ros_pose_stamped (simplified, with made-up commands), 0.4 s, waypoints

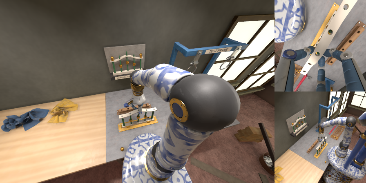R 344 42 199, -11 0 -99, 99 -1 -11, 19, tips 0 -24 146, 11 10 143, -10 10 143. Base. Camera 18 131 728, 67 -17 -72, -24 -97 0
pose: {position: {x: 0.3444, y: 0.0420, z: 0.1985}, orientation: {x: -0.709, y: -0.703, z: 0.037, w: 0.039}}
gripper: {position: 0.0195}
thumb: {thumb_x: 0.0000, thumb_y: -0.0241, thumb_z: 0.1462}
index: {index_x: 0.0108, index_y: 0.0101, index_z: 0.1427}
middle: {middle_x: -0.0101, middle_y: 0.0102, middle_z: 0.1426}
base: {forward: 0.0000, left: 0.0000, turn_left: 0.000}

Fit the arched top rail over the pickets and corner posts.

pose: {position: {x: 0.3448, y: 0.0420, z: 0.1763}, orientation: {x: -0.709, y: -0.703, z: 0.038, w: 0.040}}
gripper: {position: 0.0049}
thumb: {thumb_x: 0.0000, thumb_y: -0.0092, thumb_z: 0.1399}
index: {index_x: 0.0030, index_y: 0.0013, index_z: 0.1371}
middle: {middle_x: -0.0025, middle_y: 0.0014, middle_z: 0.1369}
base: {forward: 0.0000, left: 0.0001, turn_left: 0.000}
